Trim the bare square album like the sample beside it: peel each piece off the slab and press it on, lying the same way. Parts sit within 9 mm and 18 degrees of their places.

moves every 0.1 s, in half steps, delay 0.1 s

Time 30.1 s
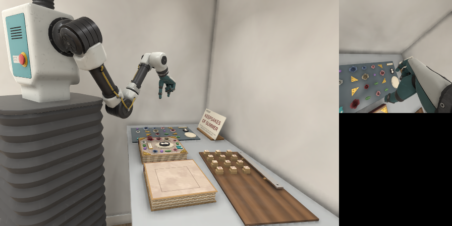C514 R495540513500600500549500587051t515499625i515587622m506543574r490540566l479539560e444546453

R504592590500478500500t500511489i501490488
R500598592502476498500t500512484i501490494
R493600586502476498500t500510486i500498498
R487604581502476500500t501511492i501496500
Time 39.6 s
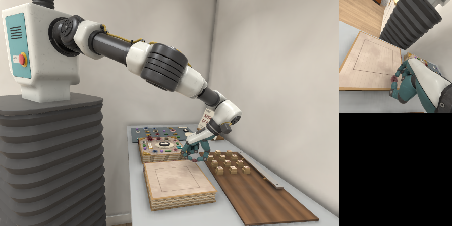C514 R528586405500600500401500516009t517530606i518562608m506545563r490543556l478542551e495501366

R496506502
hold
hold
hold
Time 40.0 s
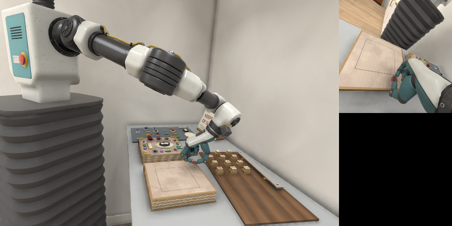C514 R528588405500600500401500516009t517530606i518562608m506545563r490543556l478542551e494504366

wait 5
R500506502
R504516502
R502522502
R500522502
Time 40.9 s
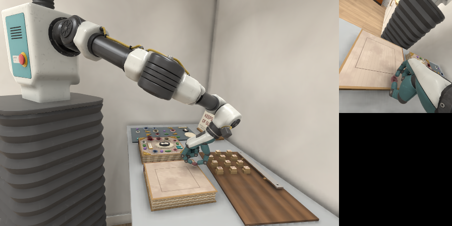C514 R529590406500600500401500516009t517530606i518562608m506545563r490543556l478542551e493508367

R498516502
R498510502t500503499i501495498
Rt500501500i500498499
Rt500499500i500501500
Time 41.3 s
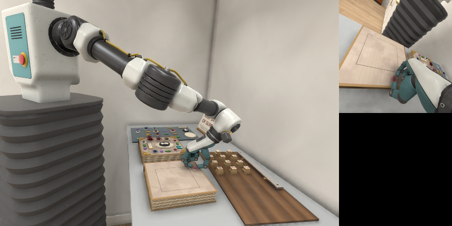C514 R529593406500600500401500516009t517530606i518563608m506545563r490543556l478542551e492513369

Rt500496500i500503500
R498502500t500495501i500504500
Rt500496500
Rt500499500
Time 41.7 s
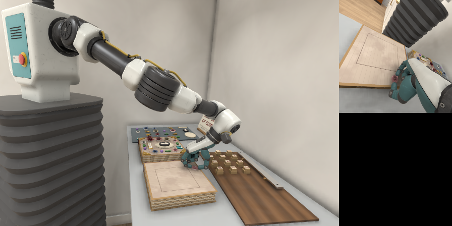C514 R529594406500600500401500516013t517527606i518565607m506545563r490543556l478542551e491514369

R496490500i499501501
R496484502i499501501
R498480502i499501500m500499502r500499502l500499501
R498482504m500499506r500499504l500498504
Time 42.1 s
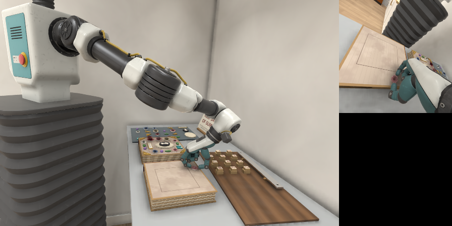C514 R529593406500600500401500516015t517526606i517567608m506545563r490543556l478542551e492513368

R498486504m500500507l501497504
R496492502m500500506r500499506l501498505
Rm500500506
Rt500505500i501495500m500499505r500499506l500500505
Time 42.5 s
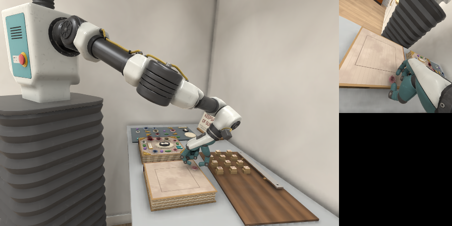C514 R529591406500600500401500516015t517526606i517568608m506544569r490541560l479539555e493510368

hold
Ri501495500
Rt500502500i500495500
Ri500495500
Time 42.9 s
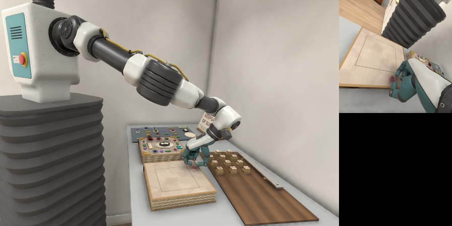C514 R529591406500600500401500516008t517530606i518563608m506543574r490540566l478539560e493510368

Rt500502500i500495500
Rt500503500i501495500
Rt500504500i501495500
Rt500504500i501495500
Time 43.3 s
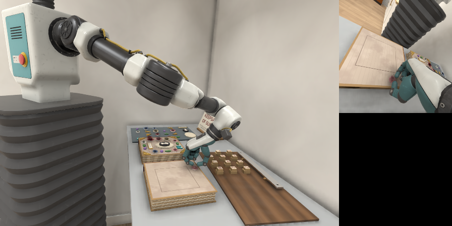C514 R529591406500600500401500516002t517533607i519557608m506543574r490540566l478539560e493510368

Rt500503500i500495500
Rt500503500
Rt500503500
Rt500503500
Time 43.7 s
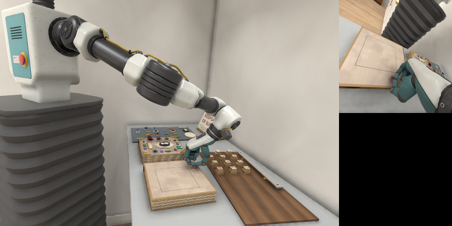C514 R529591406500600500401500516000t518537607i519552608m506543574r490540566l478539560e493510368

R498502500t500504500
R498508500t500505499
R496510502t500502498i500497498r500500499l501500499
R498510502t501503498i501496498m500500498r500500498l501500498
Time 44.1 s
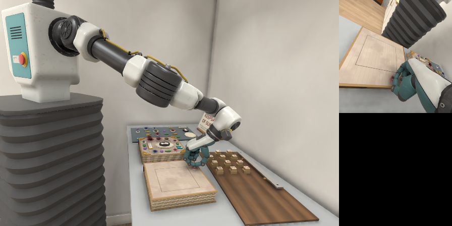C514 R529592406500600500401500516000t517540607i519552608m506543574r490540566l478539560e492511368

Rt501505497i501494497m500500497r500500497l501500497
R500508500m500500497r500500497
Rm500500497r500500497l501500497
Rm500500497r500500497
Rm500500497r500500497l500500498
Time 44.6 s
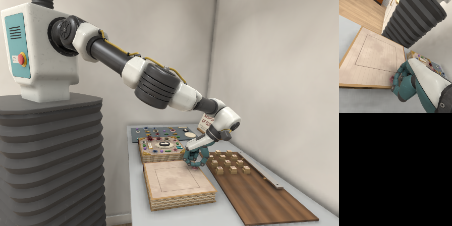C514 R529592406500600500401500516000t518540605i519551606m507543570r490540562l479539556e492513369

R500504500m500500497r500500497l500500498
R498496500m500500497l500500498
R498486508500504498500t501504499i501496499m500500499
R497474524500508498500t500498500i499504500m500500502r500500502l500500502
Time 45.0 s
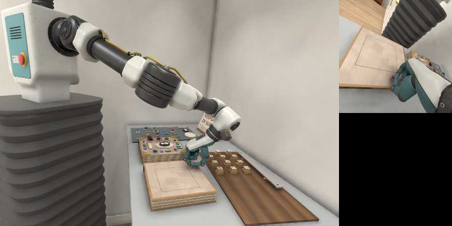C514 R529591406500600500401500517000t518540606i519550607m507543567r490540559l479539553e493511368

R490470552500514500500t500491502i498512501m500498504r500501505l500500505
R483478587500522500500t500489500i498514501m500500506
R480490613500530500500t500490501m500501505r500500504
R479496627500536500500t500495500i499505500l500500502
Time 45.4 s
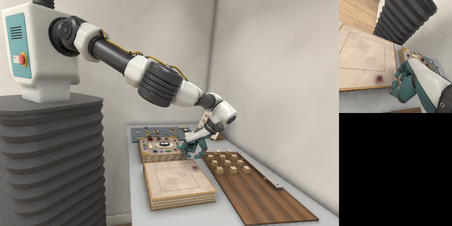C514 R527588418500600500404500528006t518531607i518562608m507542572r490541564l479539558e493511369

R479498633500538500500t500498500r500500502
R477498635500538500500
R473496637502538500500
R471496635502538498500
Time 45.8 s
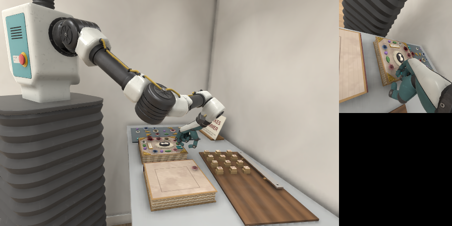C514 R523588445500600499414500552011t518528606i517565608m507544574r490540566l478539559e490526381

R469496633500538498500
R465498633500540500500
R463498634500540500500
R461498632500540498500
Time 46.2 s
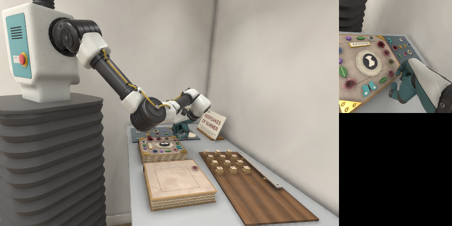C514 R517588473499600499432500573011t518528606i517565608m507544574r490540566l478539559e483539398

R457496632500540498500
R455496626502540498500
R455496622502540498500
R452498614500540498500
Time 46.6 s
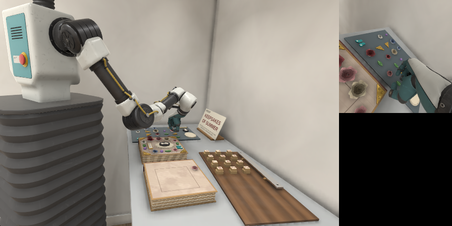C514 R508588502500600500458500591011t518528606i517565608m507544574r490540566l478539559e468549424

R458502596500534498500
R469510567500524498500
R481518537500514498500
R491524514
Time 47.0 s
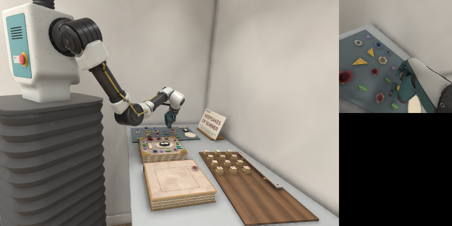C514 R501590518500600499475501597011t518528606i517565608m507544574r490540566l478539559e458550437

R496524500
R498520496
R498510498
hold
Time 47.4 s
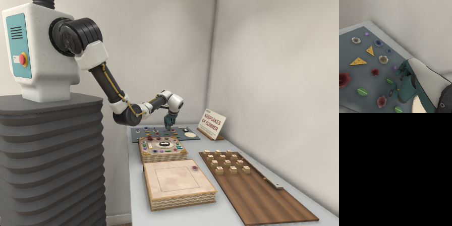C514 R501594518500600499476501597011t518528606i517565608m507544574r490540566l478539559e457550437

hold
hold
R496508498502500500500
R496520498
R496528496
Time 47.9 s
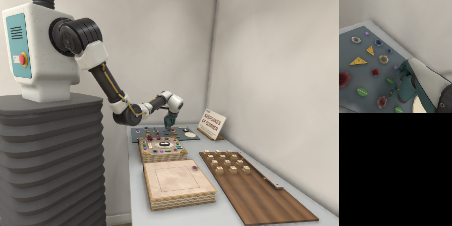C514 R501596518500600500476500597011t518528606i517565608m507544574r490540566l478539559e457551436

R498524500
R498518500
R498512500
hold
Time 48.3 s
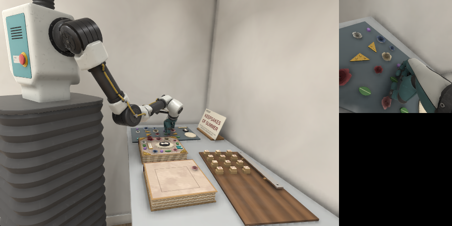C514 R501601518500600500476500597011t518528606i517565608m507544574r490540566l478539559e456551437

hold
hold
Rt500505500i501495500
hold
Ri501495500
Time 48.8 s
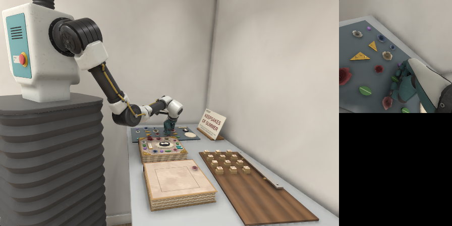C514 R501601518500600500476500597008t518530606i518563608m507544574r490540566l478539559e456551436

Rt500502500i500496500
Rt500501500i500497500
Rt500498500i500499500
Rt500500499i501496498r500500499
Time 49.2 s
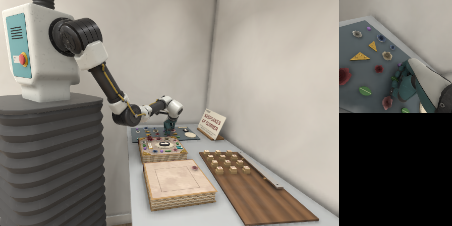C514 R501601518500600500476500597004t518533607i518560608m507544574r490540566l478539559e456551437

Rm500500498r500500498l501500499
Rt501503499i501495498r500500497l501500498
Rt500504499m500500497
Rt500505498i500495498r500500498l500501498
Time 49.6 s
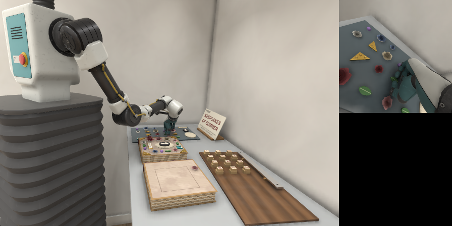C514 R501601518500600500476500597003t518533606i519558608m507544572r490540564l479539558e456551437

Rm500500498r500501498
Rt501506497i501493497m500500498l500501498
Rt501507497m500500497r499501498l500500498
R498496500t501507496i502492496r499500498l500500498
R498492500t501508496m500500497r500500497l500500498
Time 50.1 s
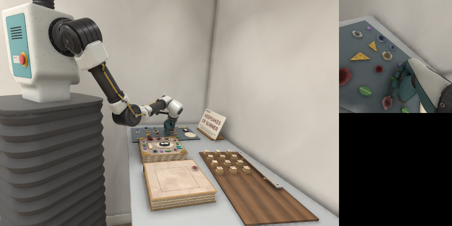C514 R501601518500600500476500597003t517533607i518558608m507544568r490541561l479540555e456551437

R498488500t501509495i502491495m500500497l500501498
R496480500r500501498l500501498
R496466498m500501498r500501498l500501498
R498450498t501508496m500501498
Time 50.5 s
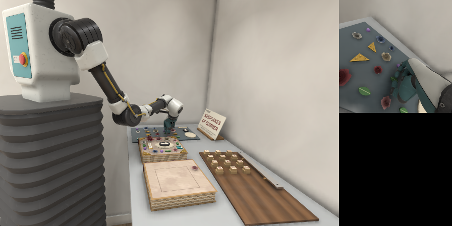C514 R501599518500600500476500597003t518533607i519558608m507544565r490542558l478541553e456551436

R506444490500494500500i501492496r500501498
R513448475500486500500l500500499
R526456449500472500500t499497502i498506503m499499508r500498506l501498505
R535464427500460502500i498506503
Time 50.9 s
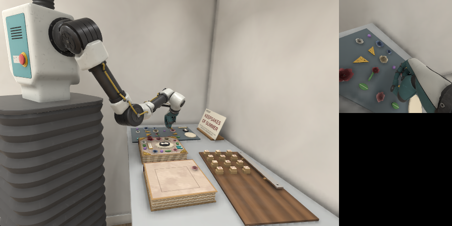C514 R503589515500600500470500595000t518539604i520551605m507545564r490543557l478541551e459550435

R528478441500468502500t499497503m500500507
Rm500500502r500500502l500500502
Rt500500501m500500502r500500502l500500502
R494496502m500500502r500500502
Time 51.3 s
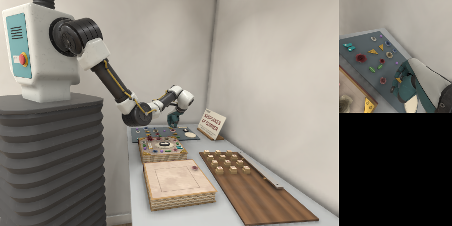C514 R508586505499600500454499589000t517536607i518557608m506544572r490540563l479539557e468548428

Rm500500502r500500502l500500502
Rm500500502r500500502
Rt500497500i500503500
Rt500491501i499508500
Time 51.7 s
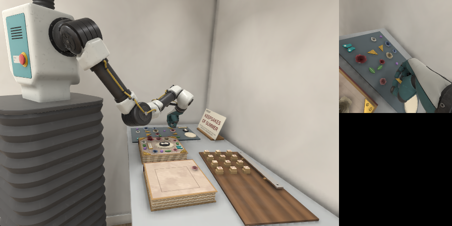C514 R507586505499600500454500589000t518537607i518557608m506544574r490540566l478539559e468548428

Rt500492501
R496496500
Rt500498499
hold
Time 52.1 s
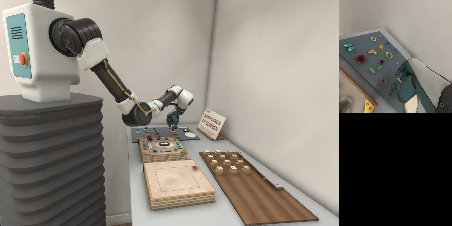C514 R507586505499600500454500589011t518528606i518565608m506544574r490540566l478539559e468548428

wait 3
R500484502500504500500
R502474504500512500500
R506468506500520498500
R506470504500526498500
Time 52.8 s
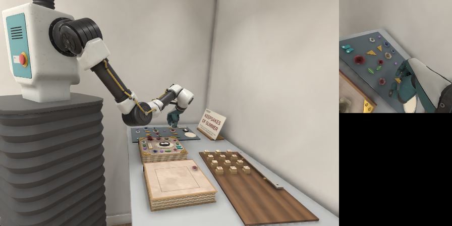C514 R508583506499600500457499590011t518528606i518565608m506544574r490540566l478539559e468548428

R506474504500524498500
R504482502500518500500
R500490502
hold
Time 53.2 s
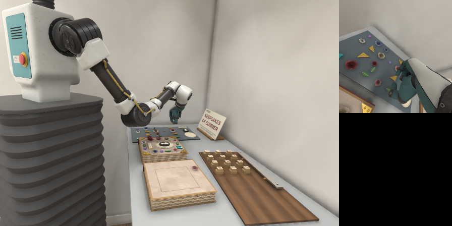C514 R510579507500600500472500596011t518528606i518565608m506544574r490540566l478539559e468548427

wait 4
R498498498
hold
hold
hold
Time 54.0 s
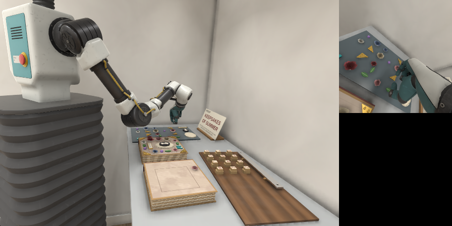C514 R510579507500600500472500596011t518528606i518565608m506544574r490540566l478539559e468548427

B498499502
R496496498 B493495506
B485490513
B477485520
B470480527
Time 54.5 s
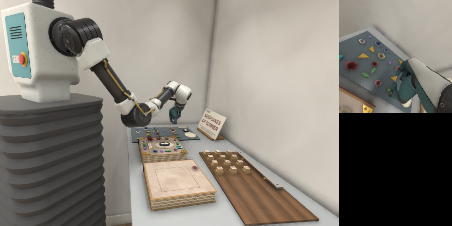C514 R509579506500600500471500596011t518528606i518565608m506544574r490540566l478539559e468548425

B465476531
B461473535
B459472537
B459471537
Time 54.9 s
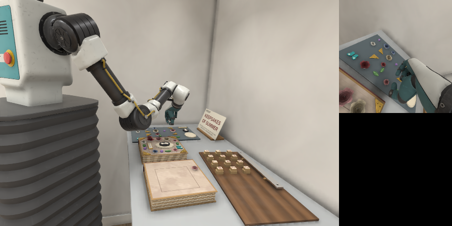C514 R502579498500600500461500592011t518528606i518565608m506544574r490540566l478539559e470548412

B461472536
B464474533
B468478529
B473482524
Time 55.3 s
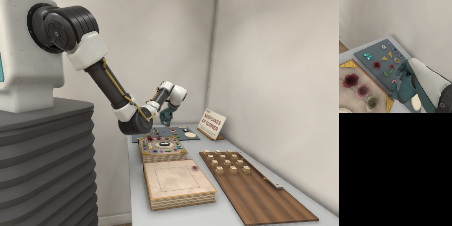C514 R497579490500600500453500588011t518528606i518565608m506544574r490540566l478539559e472548404

B481487518
B489493510
hold
hold
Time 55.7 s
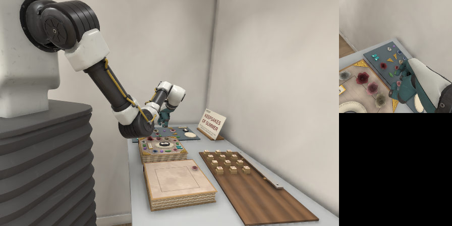C514 R493578486500600500449500586011t518528606i518565608m506544574r490540566l478539559e473548399

hold
R500498500
hold
hold
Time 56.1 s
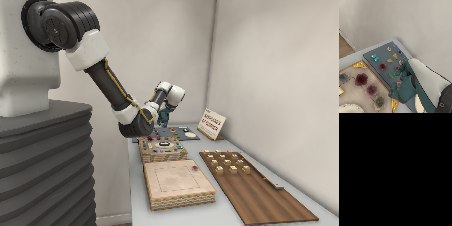C514 R493579487500600500449500586011t518528606i518565608m506544574r490540566l478539559e473548399

hold
hold
hold
R498498502500508500500
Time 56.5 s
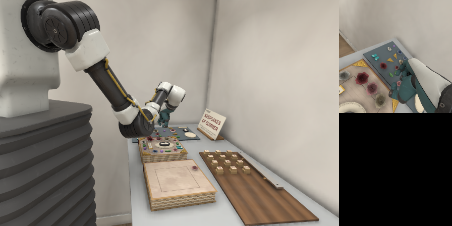C514 R494579486500600500449500586011t518528606i518565608m506544574r490540566l478539559e473548398

R498498506500516500500
R496502510500530500500
R495504516500542500500
R495506518500550498500
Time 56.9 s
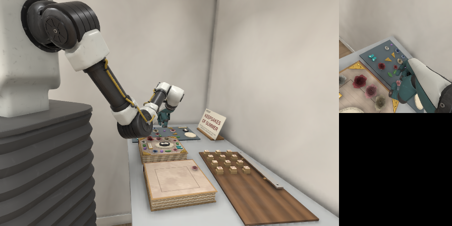C514 R494579488500600500458500591011t518528606i518565608m506544574r490540566l478539559e471549398

R495504520500552498500
R495504520500554498500
R495506520500552500500
R495506520500552500500
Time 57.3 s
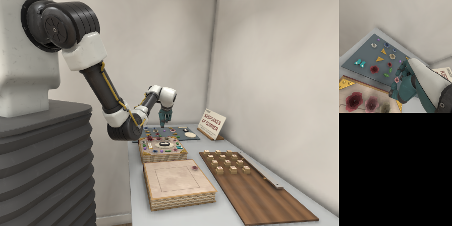C514 R493581492500600500494500600011t518528606i518565608m506544574r490540566l478539559e462552400

R495506520500552498500
R495504522500554498500
R495504520500552498500
R495504520500552498500
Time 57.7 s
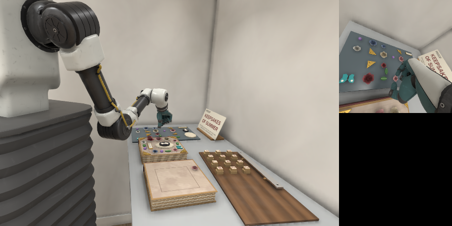C514 R493583496499600500530501595011t518528606i518565608m506544574r490540566l478539559e452553404

R495504518500550498500
R497504520500550500500
R497506518500548500500
R497504518500546498500
